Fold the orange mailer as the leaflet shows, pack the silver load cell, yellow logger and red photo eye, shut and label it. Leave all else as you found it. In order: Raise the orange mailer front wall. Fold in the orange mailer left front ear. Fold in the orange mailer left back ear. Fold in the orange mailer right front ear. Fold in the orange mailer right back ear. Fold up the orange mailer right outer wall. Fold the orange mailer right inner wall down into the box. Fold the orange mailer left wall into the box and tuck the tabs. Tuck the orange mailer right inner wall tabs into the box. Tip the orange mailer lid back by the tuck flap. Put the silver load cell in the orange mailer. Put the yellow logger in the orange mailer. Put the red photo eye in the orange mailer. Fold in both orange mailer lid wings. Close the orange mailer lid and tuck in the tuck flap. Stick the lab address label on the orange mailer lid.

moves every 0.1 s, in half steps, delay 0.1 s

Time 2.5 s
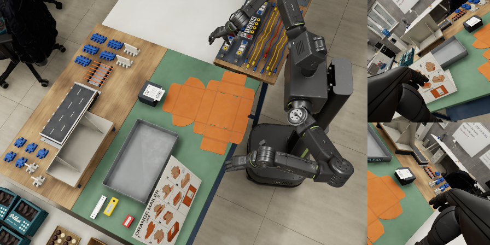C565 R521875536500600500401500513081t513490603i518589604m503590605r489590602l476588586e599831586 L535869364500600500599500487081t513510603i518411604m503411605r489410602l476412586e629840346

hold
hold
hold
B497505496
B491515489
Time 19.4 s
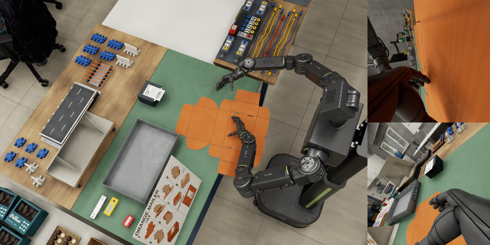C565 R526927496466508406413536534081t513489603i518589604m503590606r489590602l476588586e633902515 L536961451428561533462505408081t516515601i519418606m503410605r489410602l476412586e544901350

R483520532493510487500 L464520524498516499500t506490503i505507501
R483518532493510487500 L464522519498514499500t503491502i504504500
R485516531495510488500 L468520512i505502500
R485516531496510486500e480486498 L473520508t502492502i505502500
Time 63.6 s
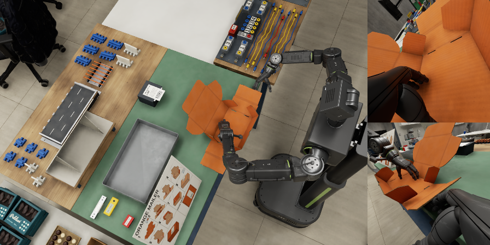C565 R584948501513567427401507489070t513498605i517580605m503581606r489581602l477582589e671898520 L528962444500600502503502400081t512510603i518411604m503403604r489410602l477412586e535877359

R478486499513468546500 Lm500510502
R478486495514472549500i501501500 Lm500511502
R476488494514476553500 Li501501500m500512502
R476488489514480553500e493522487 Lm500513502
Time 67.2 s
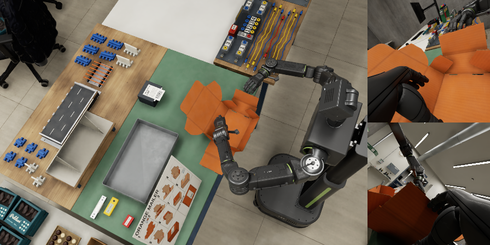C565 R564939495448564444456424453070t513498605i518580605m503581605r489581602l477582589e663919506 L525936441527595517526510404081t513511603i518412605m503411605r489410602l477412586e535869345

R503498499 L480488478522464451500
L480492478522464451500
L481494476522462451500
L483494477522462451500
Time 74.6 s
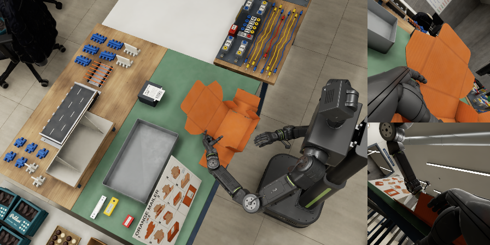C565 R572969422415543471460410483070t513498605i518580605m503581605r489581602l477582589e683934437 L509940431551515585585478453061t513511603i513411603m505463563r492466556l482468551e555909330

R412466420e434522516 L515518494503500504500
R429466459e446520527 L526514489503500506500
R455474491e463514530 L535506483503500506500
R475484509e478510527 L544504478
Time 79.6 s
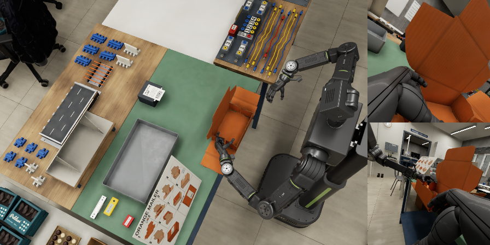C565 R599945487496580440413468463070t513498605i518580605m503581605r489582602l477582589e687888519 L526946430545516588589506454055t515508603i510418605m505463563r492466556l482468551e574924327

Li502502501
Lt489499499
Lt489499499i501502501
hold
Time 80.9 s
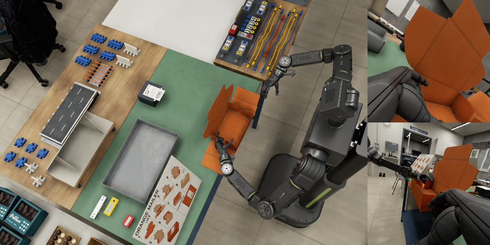C565 R594943491499579439412470462070t513498605i518580605m503581605r489582602l477582589e682892519 L526946430545516588589505454051t514505604i513418605m505464562r492466556l482468551e574924327

Lt489499499i500499500
R477498508502498505500 Li500501500m500499500
R444496526502494513500
R415496538502494517500 Li499502500
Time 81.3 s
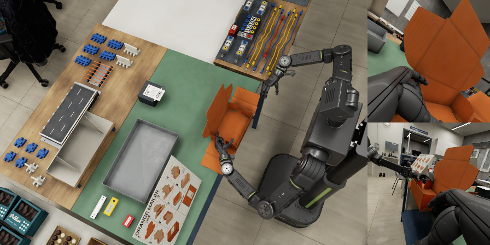C565 R593943492499579439413470462070t513498605i518580605m503581605r489582602l477582589e682893519 L526946430545516588589505454051t514504604i514417605m505464563r492466556l482468551e574924327

R403496543502494517500 Lt488501499i499502501
R416496529505496521500 Li499503501
R438494509507494529500
R457492490507496538500 Lt488499498
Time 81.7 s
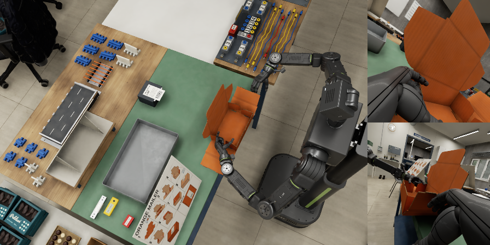C565 R578942499493580440418461458070t513498605i518580605m503581605r489582602l477582589e668905517 L526946430545516588589505454053t514506604i513418606m505463563r492466556l482468551e574924327

R468492480507498545500e494530478 Lm500501500
R467490473505500549500e498534474
R465490467503500549500
R462490461500500550500
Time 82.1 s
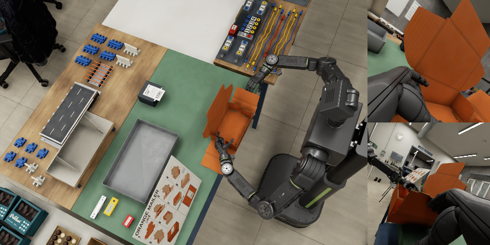C565 R570941496474578443431444455070t513498605i518580605m503581605r489582602l477582589e666910513 L526946430545516588589505454050t513504604i513419606m505464563r492466556l482468551e574924327

R462492454498500549500 Lm501500499
R459492446499500543500 L503508499501502498500
R460494439497500535500 L503510499498502495500
R460498435498500524500 L503512499498500492500
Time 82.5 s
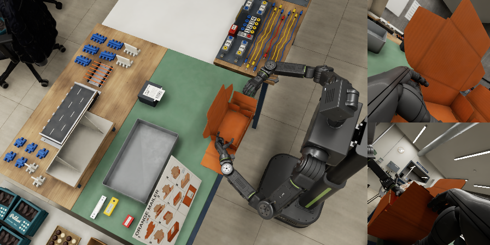C565 R563939489453567442450426455070t513498605i518580605m503581605r489582602l477582589e663919506 L526946430545516588589505454050t514504604i513420606m506464562r492466556l482468551e574924327

R461500433i500501500 L501512498496500491500
R471502445499500506500e481516480 Lm500499501
R484502466 L501510498500500496500i498499500
R493500487 Lt490501499i497498499
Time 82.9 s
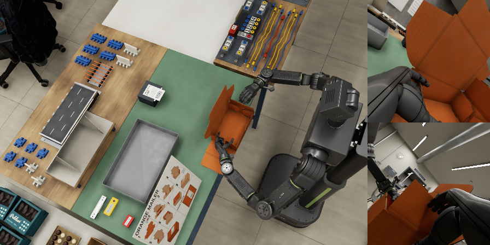C565 R556939478446561442459420456070t513498605i518581605m503581605r489582602l477582589e658925500 L526947430546517587589499453049t512504604i515421606m506464562r492466556l482468551e572922326

Lm499500500
Li496497499m499500500
Lt491500499i496496499
L500510500
R499500497t500501500i500499500m500498500r500499500l500499501 Li496497498
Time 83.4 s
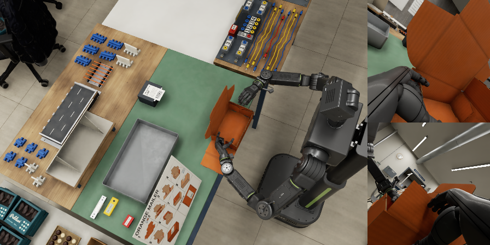C565 R555939477446560441459420456070t513498605i518581605m503581605r489582602l477582589e658925499 L526947430546516587589499454051t512505604i514420606m505463562r492466556l482468551e572922326

R493510484509500491500t500504500i500495500m500495500r500495500l500496502 Li495497498
R481522469520500481500m500495500 Li495496498
R476526464529500472500t499504500i500495500m500495500r500495500 Lt492500499
R477524467532502470500t499504500i500495500m500495500r500495500l500496501
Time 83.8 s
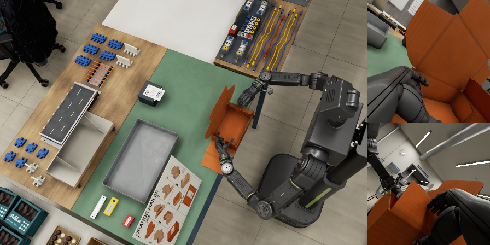C565 R554941473450567445454426451063t513501605i518578605m503576605r490577602l477578591e657924500 L526947430546516587589499454051t512505604i514419606m505463562r492466556l482468551e572922326

R483520477535502469500t500504500i500494500m500495500r500495500l500496501
R488516484534500471500t500504500i500494500m500495500r500495500l500495501 Li495498499m500501500
R491514491532500470500t500504499i500495500m500495500r500495500l500494500 Lt493500499
R492512493532500470500t500504500i500495500m500495501r500495500e462456536 Li495499499
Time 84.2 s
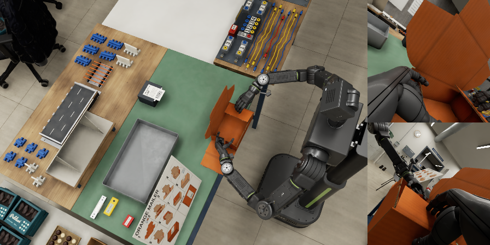C565 R551945470464585461442447438053t513506605i518571605m503571605r490571602l477573592e652918507 L526947430546516587589499453052t512505604i514419606m505464563r492466556l482468551e572922326

R494514494533500468500t500504500i500495500r500495500l500496500 Li495499499
R496514495533500468500t500505500i500495500m500501500r500495500l499495500
R496518498533500468500t500505500i500495500m500502500r500495500l500495500 Lm500499500
R496520498533500468500t500504500i500495500r500499500l500495500 Lt493500499
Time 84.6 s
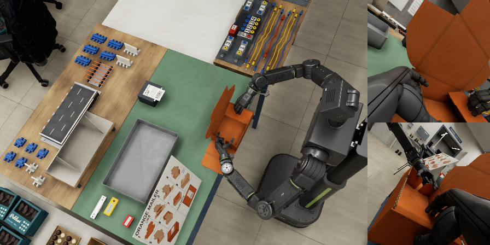C565 R551947470480596479435471430043t513511604i518565605m503569605r490566602l477566592e646911512 L526947430546516587589499454051t513505604i513420606m505464562r492466556l482468551e572922326

R501532503531500469500t500504500i500495500l500495500
R504544505529500472500t500504500i500495500l500495500
R507540508521496475500t500504500i500501500r500499500l500495500
R504524509513490480500t500504500l499500500
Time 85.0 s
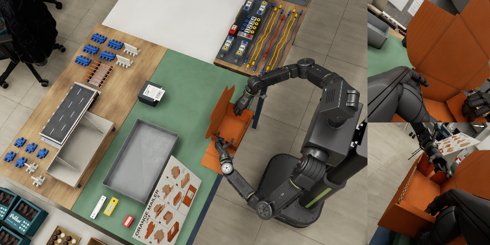C565 R552953471497600497432496427036t513516604i517560605m503570605r490566602l477561592e638909512 L526947430546516587589499454050t513505604i513420606m505464562r492466556l482468551e572922326

R502512508506486481500t500504500
R501504507503484481500t500504500
R501504507503484481500t500504500l500499500 Lm499499501
R501504507502486483500t500504500
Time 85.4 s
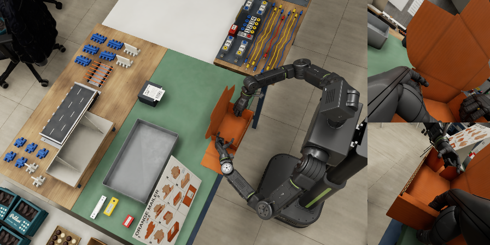C565 R553955472509600502439507421033t513520604i518563605m503570605r490566602l477563592e633908511 L526947430546516587589499454051t514505603i513420606m505464562r492466556l482468551e572922326

R500504504502490488500t500504500
Rt500504500l500499500 Lm500500501
hold
Rt500503500
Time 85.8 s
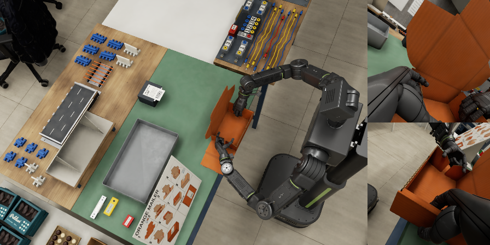C565 R553956473515599504444512418029t513525604i518563605m503570605r490566602l477563592e628907510 L526947430546516587589499454051t514505603i513420606m505463563r492466556l482468551e572922326

R499500502496500503500t500503500 Lt493500499
R499500502493500505500t500503500
R501500503490500506500t500503500
R501500503489500508500t500503500 Lt494500500m501500500
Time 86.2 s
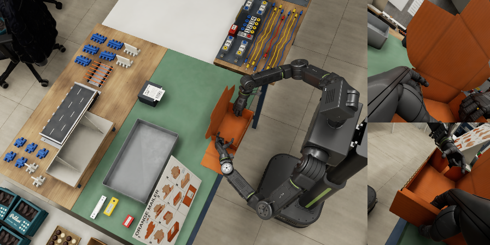C565 R553956473513599502444509418025t513529605i518563605m503570605r490566602l478563592e629907510 L526947430546516587589499453050t514504603i513420606m505464563r492466556l482468551e572922326

R501500503489500508500t499503500
R501500503489500508500t499503500l499499500
R503498504489500508500t500504500 Lt494501499
R501500503489502508500t501509496i500495499m500497500r500498500 Lm500499500
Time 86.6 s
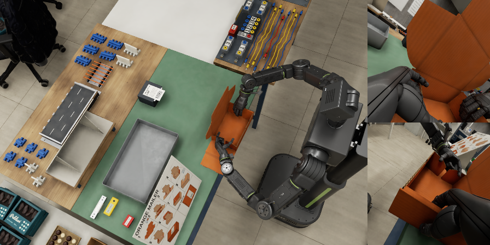C565 R553956473509599495444501417023t513531605i518563605m503570605r490566602l477564592e631908510 L526947430546516587589499453051t514505604i513420606m506464562r492466556l482468551e572922326

R502500501489502508500t503521490i500488498m500493500r500497499l500498500 Lt495501499
R502498501489500508500t504530481i500482495m500490498r500495499l500497500
R501498498490500506500t504528483r500495499 L501510498
Rt504526486i499486496m500494499l500496500 Lt495500499m500500501
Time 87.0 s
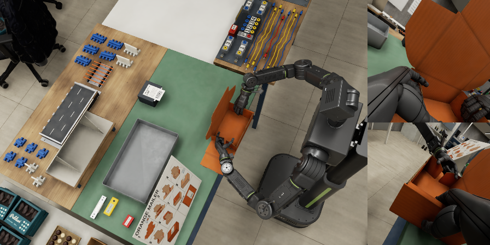C565 R553956474505599489444493417009t513538602i518557604m503562604r490562601l477563591e634909511 L526947430546516587589499454052t515506603i513420606m506463562r492466556l482468551e572922326

Rt503525486r500497500l500495500 Li496497499
Rt503526485i499490497r500497500 Lt496501500
Rl500496500 Lm499500501
Rr500497500l500496500
R496500498t503521489i500493498m500502500r500498500l500498500
R496506498t502517492i500496499m500503501l500499500 Lm500499500
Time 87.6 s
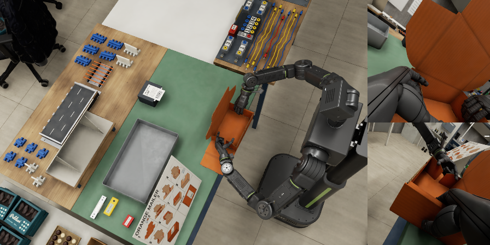C565 R554956474504599488445492417005t513538603i517554604m503558603r490558601l477560591e635910511 L526947430546516587589499454053t516506603i513418606m505464563r492466556l482468551e572922326

R496512498t501514494i500497500m500504501 Lt496500499
R496516498t501512495i500499500r500499500l500498500
R497518496t500510496m500502500 Lt496501499i496498498
R499520497t500509496i501500500m500502500l499499501 Lt497502500
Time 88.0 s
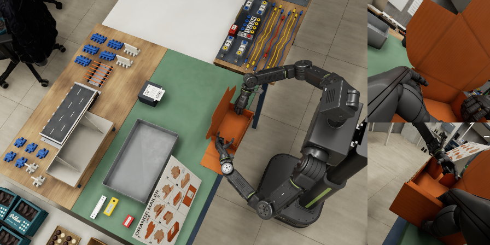C565 R553957474504599488445492417008t514537603i517554604m503561604r490557602l477560591e634910510 L526947430546516587589499454052t517505603i513418606m505463563r492466556l482468551e572922326

R499522497t499508497r501500500 Lt496502500m500500499
Ri500501500
R500522500t501510496i499499499l500499500 Lt496501499i496498499m500501499
R500522500r499500500 Li496499499
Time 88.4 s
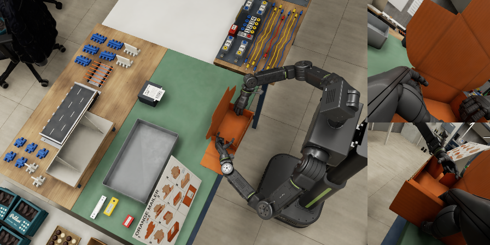C565 R553958473502599488445491417012t513535604i518555605m503563604r490557602l476562592e634910510 L526947430546516587589500453052t517505604i513419605m505463563r492466556l482468551e572922326

R500522500i500499500 Li496500500
R502522501t501510496
R502522501 Lt498502500i496500500
R502524501 Li497501500
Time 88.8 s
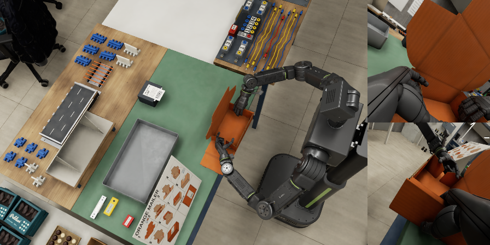C565 R553958473502599489445492417012t513534604i517554604m503563604r489557602l476562592e634911510 L526947430546516587589500453051t517504603i513419606m505464562r492466556l482468551e572922326

Rm500501500
hold
R504520502 Lt496501499
Li496500499m500500501
Rl501499500 Li496499499
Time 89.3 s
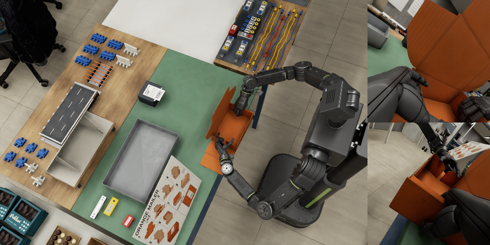C565 R553959473502599489446492416013t513534604i517554604m503564604r489557602l476562592e634911509 L526947430546516587589500454050t518505603i513420606m505464562r492466556l482468551e572923326

Lt496502500
Lt499502500
Lm501499501
hold
Lt497501499
Lt497501500
hold
Lt498502500
hold
Lm500500499
Li496500499
Lt498501500m499500499
Lm499500500
Li496500500
Lt498501499
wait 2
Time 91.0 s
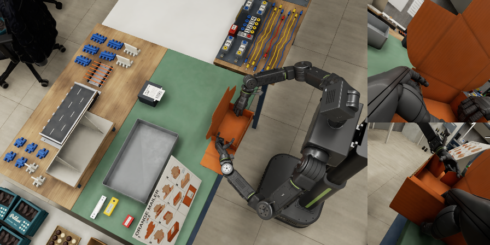C565 R553959473502599489446492416013t513534604i517554604m503564604r489557602l477562592e634911509 L526947430546516587589500453052t519506603i513419606m505463562r492466556l482468551e572923326

Lt498500500
Lt498501500
Li497500499
Lt500501500
hold
R504522502t502520492i500496499m500497500r500499500 Li496499499
R504526502t504527486i500491497m501495499r500498500l500498500 Lt499501500
R504528502 Lm500500501
R504530502r500501500 Li496500500
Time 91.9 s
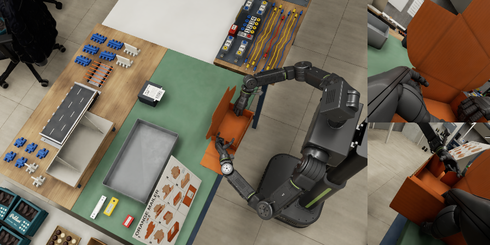C565 R553959473502599489446492416010t513534604i518552604m503562604r489556602l476562592e634911509 L526947430546516587589500453052t519506603i513420605m505463562r492466556l482468551e572923326

Rm500499500r500503500
Rl501498500 Li496501500
R504530500r500499500 Li496502500
Rr500497500 Lm500500499
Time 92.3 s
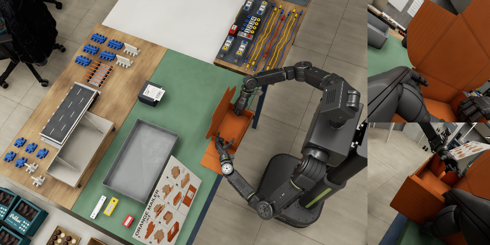C565 R553959473502600490446493416008t513535603i518551603m504559604r489558602l476561591e634911509 L526947430546516587589500453053t519506603i513419606m505463563r492466556l482468551e572923326

hold
Rr501500500
Rr500503500
Li496501499
Rr500499500
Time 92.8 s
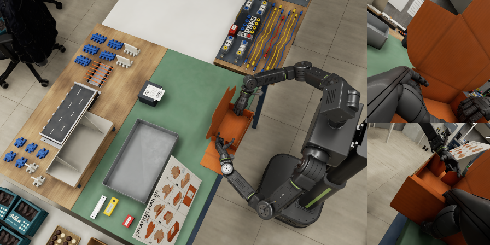C565 R553959473501600490446493416008t513535603i518551603m504559604r490557602l476561591e634911509 L526947430546516587589500453053t519506603i513419606m505463562r492466556l482468551e572923326

Li496500499
Rr500497500
Rr500501500 Li496500500
Rr500503500
Li496501500
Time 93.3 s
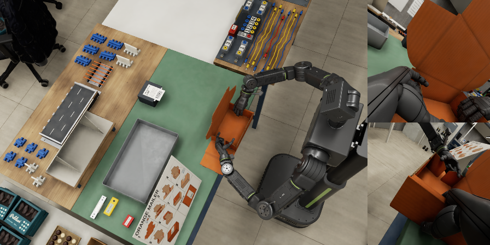C565 R553959473501600490446493416008t513535603i518551603m504559604r490556602l476561591e634911509 L526947430546516587589500453053t519506603i513419606m505463562r492466556l482468551e572923326

Rr500499500
Rr500497500
hold
Rr500501500
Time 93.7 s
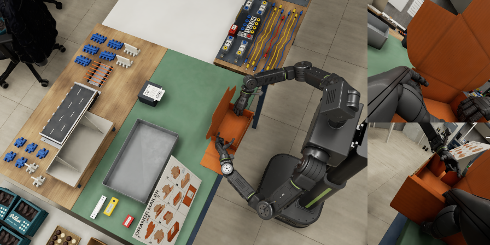C565 R553959473501600490446493416008t513535603i518551603m504559604r490556602l476561591e634911509 L526947430546516587589500453053t519506603i513419606m505463562r492466556l482468551e572923326

Rr500503500
Li496501499
Rr500499500
Rr500497500
hold
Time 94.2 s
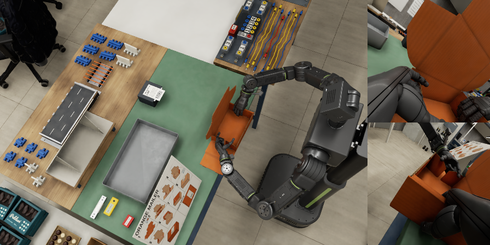C565 R553959473501600490446493416008t513535603i518551603m504559604r490557602l476561591e634911509 L526947430546516587589500453052t519506603i513420606m505463562r492466556l482468551e572923326

Rr500501500 Li496500500
Rr500503500
Li496501500
Rr500499500
Rr500497499
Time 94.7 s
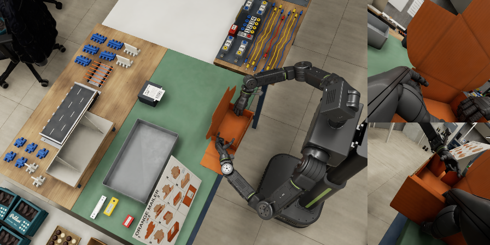C565 R553959473501600490446493416008t513535603i518551603m504559604r490558602l476561591e634911509 L526947430546516587589500453053t519506603i513419606m505463562r492466556l482468551e572923326

hold
Rr500499500
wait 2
Rr500501500
R504532500492506493500t503523488i499496498m500501500r500502500 Li496501500
R504532500495506493500t502522490i499497499
R504534500499504490500t502520490m500502500r500500501 Li496501499
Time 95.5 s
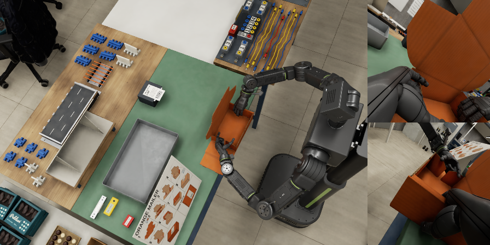C565 R553959473502600491446493416008t513535603i518551603m504559604r490557601l476561591e634911509 L526947430546516587589500453053t519506603i513419606m505463562r492466556l482468551e572923326

R503534499500504488500t502519491i500498499r500498500 Li496501499
R503534499501504489500t502518492r500499500
R503534499501504489500i500498499r500501500
R503534499501504489500t502517493
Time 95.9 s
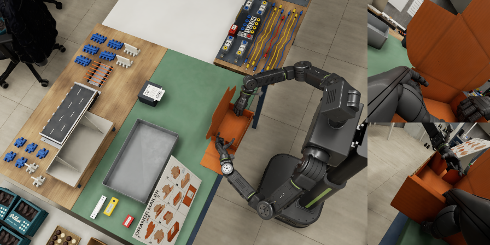C565 R553960473503600494446497416009t513536603i517553603m504561604r490556602l476560592e633910509 L526947430546516587588500453053t519506603i513419605m505463562r492466556l482468551e572923326

Rt502516493 Li497501500m500500501
Ri500497500
hold
R504534497r500499500 Li497502500
Rm500501500
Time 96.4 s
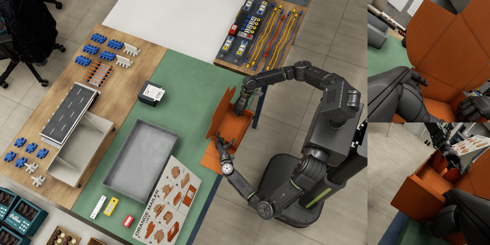C565 R553960473503600496445499417009t513536603i517553604m504562604r490557602l476560592e633910510 L526947430546516587589500453053t519507603i513419605m505464563r492466556l482468551e572923326

hold
R504536497r500501500 Li497502500m500500499
hold
Li497503500
Rr500499500
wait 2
Rr500501500 Li498502500
R502530496t501508497i500499499
R501522498t500501500i500500501r500499500l500501500
R501514498t500499500i500501500m500501500r500501500
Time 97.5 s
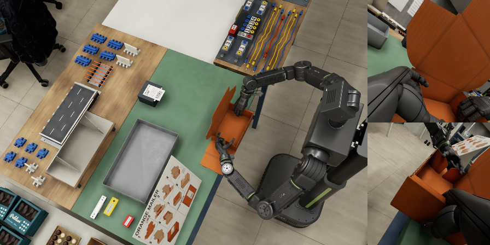C565 R553960473504600496445499417010t513535603i518554604m504562604r490558602l476560592e633910510 L526947430546516587589500453052t519507603i513421606m505464562r492466556l482468551e572923326

R503510499t500499500i500501500m500502500r500502500l500502500 Lm500500501
R503508499m500501500r500501500
Ri500501500m500499500r500499500 Li497501500
Ri500499500m500497500l501501500 Lm500499501
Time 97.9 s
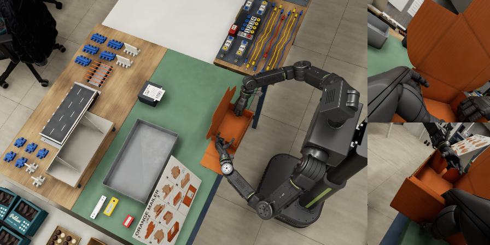C565 R553959473505600495444499417014t513533604i518555604m504564604r490559602l475562592e633910510 L526947430546516587589500454052t519507603i514422606m505464562r492466556l482468551e572923326

R502508501t501501499i500498500m500496500
R500506500m500495500
Rt501502499m500495500
Rm500495500 Li496500500
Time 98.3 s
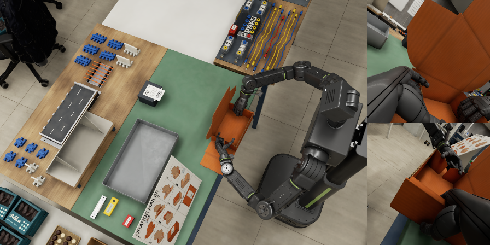C565 R553959473506600495444499417011t513533603i518554604m504559604r490557602l476562592e633910510 L526947430546516587589500454052t519507603i514422606m505464563r492466556l482468551e572923326

Ri500498500m500497500
hold
Ri500498499 Li497500499
R502506501t500503499 Li497499499
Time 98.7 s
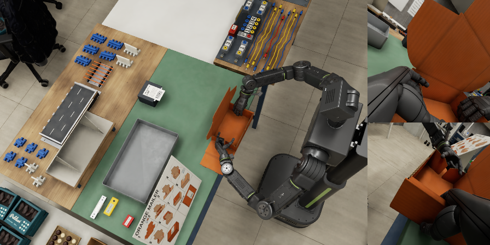C565 R553959473506600495444499417009t513533603i518553604m504555604r490557602l476562592e633910510 L526947430546516587589500454052t519507603i513422606m505464563r492466556l482468551e572923326

Li496498499
Li496497499
Li496497499m500499500
Rt501503499
hold
R500500500500500500500t501505499i500495499m500497499r500498500l500498500 Li496498499
Rt501500499i500501500m500503499r500503500l500503500
R502502501500500496500t500485501i499509501m500510500r500508500l500509500 Li496497499
Rt500480500i499513501m500512501l501510500 Li496497498
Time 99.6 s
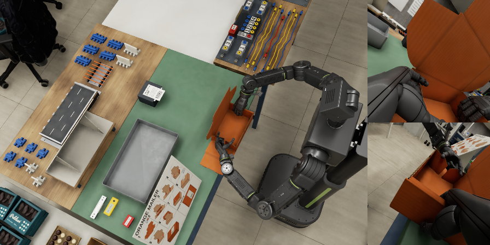C565 R553959473505600495444499417008t513533603i518553604m504555603r490557602l476562592e633910510 L526947430546516587589500453054t519507603i513418606m505463562r492466556l482468551e572923326

R503498499498500495500t499482501i500510501m500507502l502508499 Lt498500500
Rt499491500r500502500l503504499 L500506500499500497500i496498498m499500500
R500498500t499497501 Li496496498
R500498500l501500500 Li495495497m500501500
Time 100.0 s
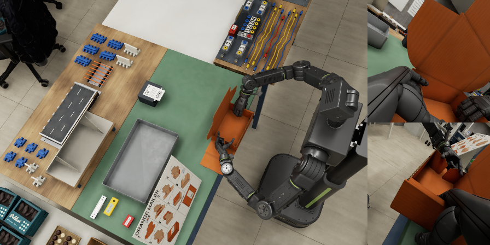C565 R553959473508600495444500417039t513514604i517565605m504566605r490565602l478573591e632910510 L526947430546516587589500454055t519507603i513417606m505463562r492466556l482468551e572923326

Rl501499500 Li495494497
Rl500498501 Lt498499500i495493496
Rl499497501
Lt498499500i496492496
Lt497499500
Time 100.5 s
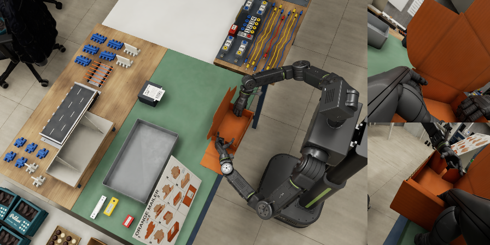C565 R553959473508600494444500417040t512513605i518565605m504565605r490565602l478572592e632910510 L526947430546516587589500453055t518507603i513415605m505464562r492466556l482468551e572922326

Rl499499500 Li496492496
Lt497499500
Lt497500500i496492496
Lt497500500
Lt496500500
Lm500499500
hold
Lt496499500
hold
Rl501501500 Lt496500500m500500501
hold
Lt495500500
hold
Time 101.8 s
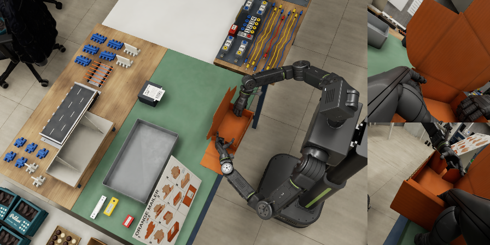C565 R553959473508600494444500417040t512513605i518565605m504565605r490565602l477571592e632910510 L526947430546516587588499453057t515506603i513410603m505463563r492466556l482468551e572922326

Li496496498
Lt495499500
Rl500499499
Li496497498
Lt495499499i496498498
Rl499500500 Lt494499499
Li496498499
Lm500500499
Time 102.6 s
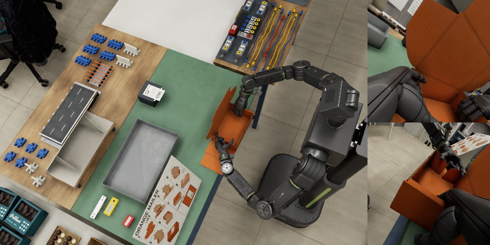C565 R553959473508600494444500417040t512513605i518565605m504565605r490565602l477570591e632910510 L526947430546516587588499453056t514505603i513410603m505463563r492466556l482468551e572922326

Rl500500501
Rt500495500i500506500m500505500r500506500l501507500 L497506496t494500500
R500498500t500493500i500507500m500507500r500507500l500510499 L498504492i496500499
R500496500r500506500l501506499 L495502488m500500501
R500494500l501502499 L493500487504500502500i496500499
